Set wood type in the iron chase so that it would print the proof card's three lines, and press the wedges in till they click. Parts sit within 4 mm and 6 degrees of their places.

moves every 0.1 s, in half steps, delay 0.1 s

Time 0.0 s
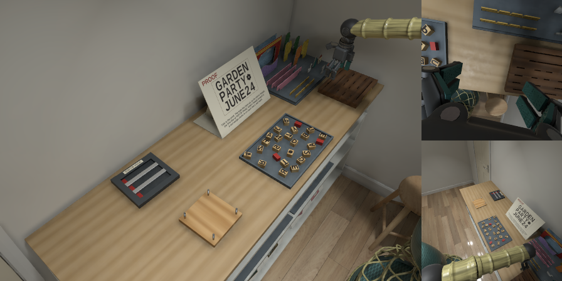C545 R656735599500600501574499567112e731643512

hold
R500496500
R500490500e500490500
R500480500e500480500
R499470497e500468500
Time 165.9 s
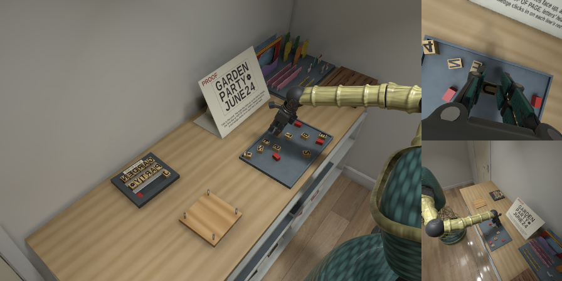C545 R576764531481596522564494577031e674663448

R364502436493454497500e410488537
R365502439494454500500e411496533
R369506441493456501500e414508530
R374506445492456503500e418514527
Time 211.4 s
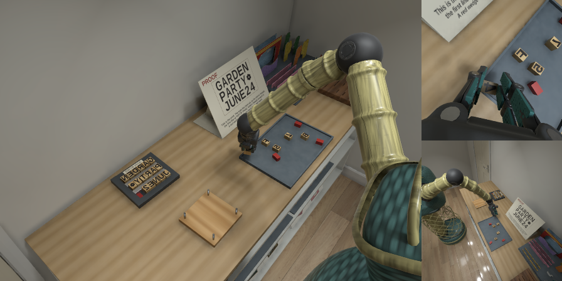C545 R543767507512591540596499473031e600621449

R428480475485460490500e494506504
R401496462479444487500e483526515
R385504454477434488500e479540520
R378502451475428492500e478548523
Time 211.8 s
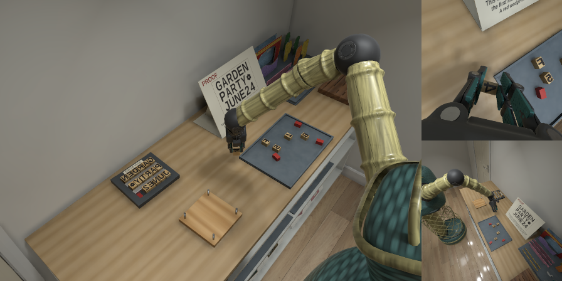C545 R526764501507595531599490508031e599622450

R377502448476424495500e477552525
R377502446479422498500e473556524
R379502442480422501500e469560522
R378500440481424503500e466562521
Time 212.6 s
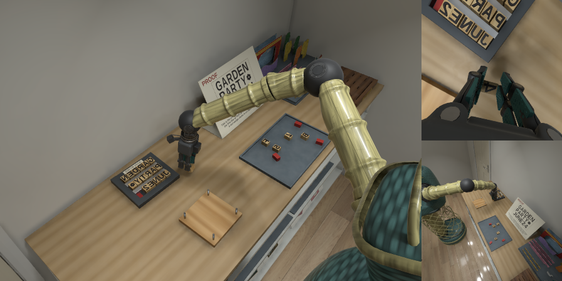C545 R476765478490599502538502592031e584646458

R392498437491424518500e455566505
R396496437494426521500e454566503
R403498441495430524500e456568502
R410500446497436525500e460566499
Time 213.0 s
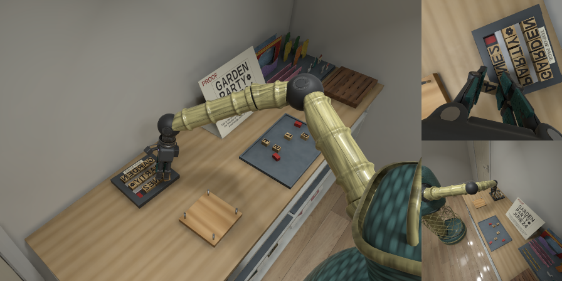C545 R450764463480597484475510596031e573660460

R424506454497444523500
R434512460498452521500
R448516468499464519500
R460516475500472515500
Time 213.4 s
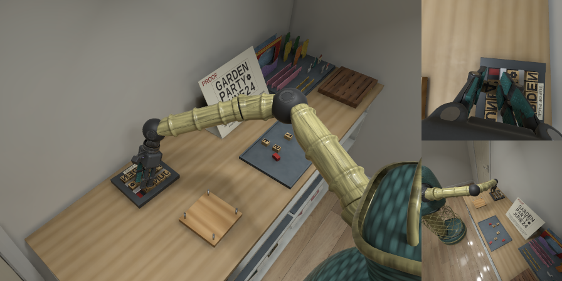C545 R435765454475593474441506580031e564673459

R473514482500480511500
R483512489501488509500
R491506494500494504500
R497500497
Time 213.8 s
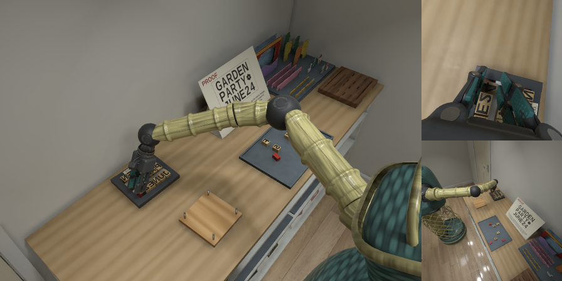C545 R428768450471591469428500569031e560679458

R499500497500498500500
hold
hold
hold
R501504498501500503500
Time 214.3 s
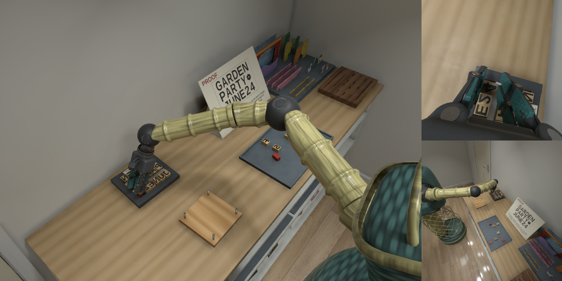C545 R428768450471591469427500568031e559680458

R501510496501498503500
R501518496
R500522500e496520500
R500522500
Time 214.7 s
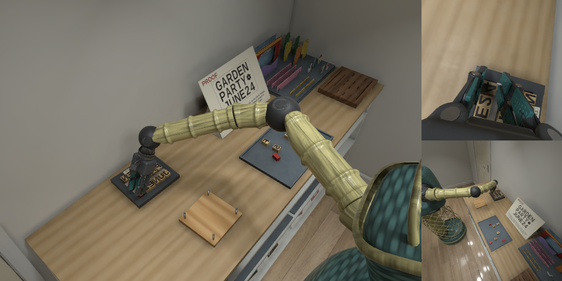C545 R428771449471590469426499568031e560681458

R500520500
R500514500
R501510498500500500510
R501504498500500500507
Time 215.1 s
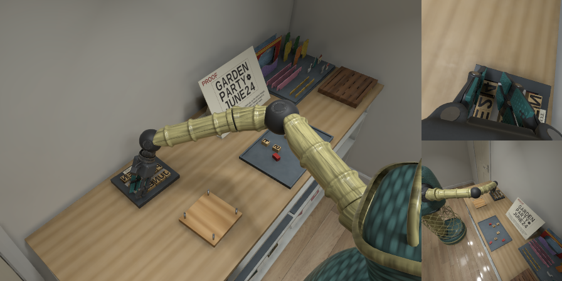C545 R428775450470590469426499568031e559684458

hold
hold
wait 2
R498492499
R500482500
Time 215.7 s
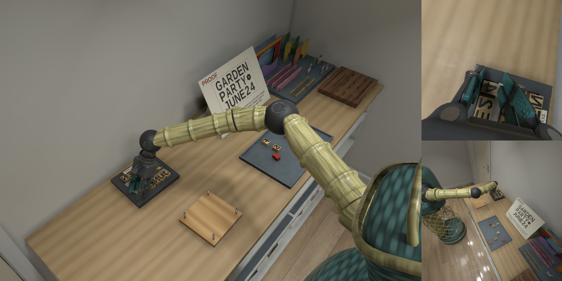C545 R428775450471590469426499568038e559684458

R511468504501504498500
R526460510500510494500
R554460526498522488500e546454514
R582472537499534482500e563452519
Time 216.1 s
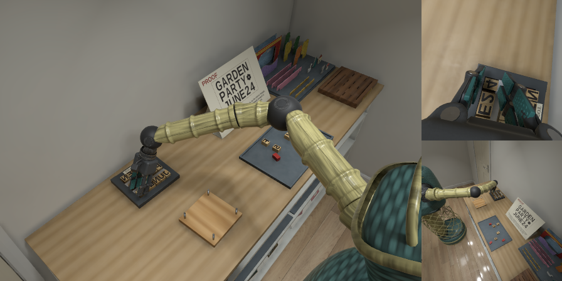C545 R431770451471591470429500570038e562679458

R603486548500544478500e576450520
R616496553499550476500
R622500556500552478500
R624502556500552478500e582450510
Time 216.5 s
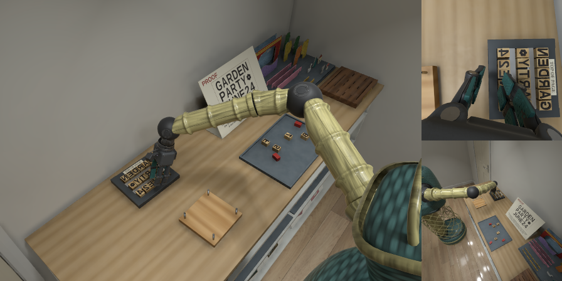C545 R449766459475594477450508586038e578668462

R626502557502552479500e583458508
R627504560504554480500e583458503
R629502559504554480500e580460500
R630502557505554483500e581462496
